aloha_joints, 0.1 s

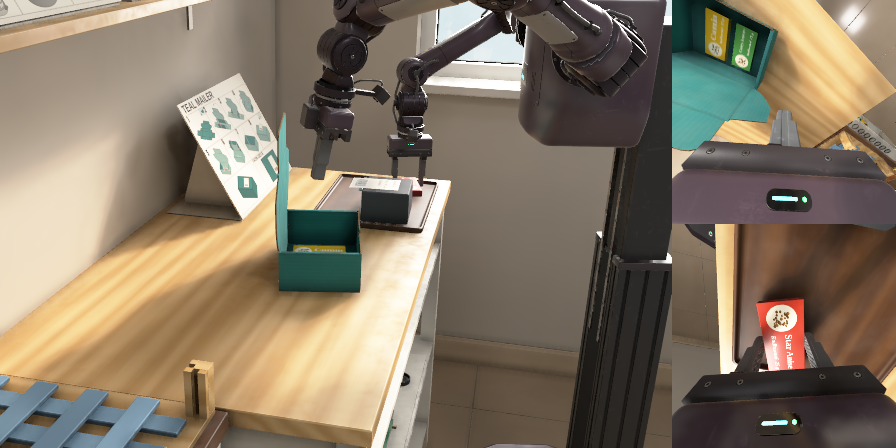R joints 88 93 -120 102 -59 -6 2, 312 -491 888, -1 0 -100, 100 9 -1, 57. L joints 127 37 -126 104 -66 16 -7, 525 191 1123, 17 0 -98, -32 94 -6, 0. Torso joints 833. Base. Camera 482 1500 1534, 1 -93 -36, -100 -1 2
[2.213, 0.650, -2.205, 1.817, -1.155, 0.273, -0.129, 0.00, 1.541, 1.630, -2.100, 1.784, -1.023, -0.107, 0.033, 0.52, 0.833, 0.000, 0.000, 0.000]

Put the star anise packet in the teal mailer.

[2.213, 0.651, -2.205, 1.818, -1.155, 0.272, -0.129, 0.00, 1.554, 1.653, -2.074, 1.803, -1.062, -0.109, 0.031, 0.49, 0.833, 0.000, 0.000, 0.000]
